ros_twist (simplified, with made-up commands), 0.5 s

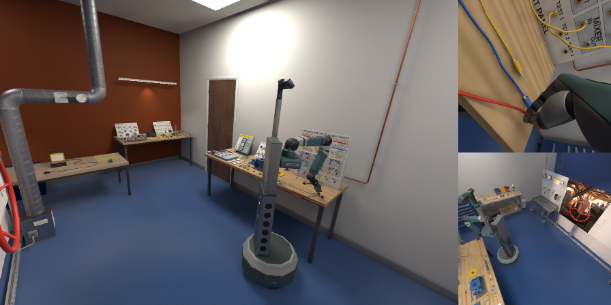R 430 94 829, 28 -30 -91, 71 71 -2, 0, tips 16 39 125, 17 54 126, 6 45 63. Base. Camera -440 -1618 1711, -2 96 -28, 100 4 5

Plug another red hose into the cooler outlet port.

twist: {linear: {x: 0.000, y: 0.000, z: -0.003}, angular: {x: 0.00, y: 0.00, z: 0.00}}
gripper: {position: 0.000}
thumb: {thumb_x: -0.003, thumb_y: -0.024, thumb_z: 0.011}
index: {index_x: -0.004, index_y: 0.024, index_z: 0.011}
middle: {middle_x: 0.000, middle_y: 0.000, middle_z: 0.004}
cmd_vel: {linear: {x: 0.000, y: 0.000}, angular: {z: 0.000}}
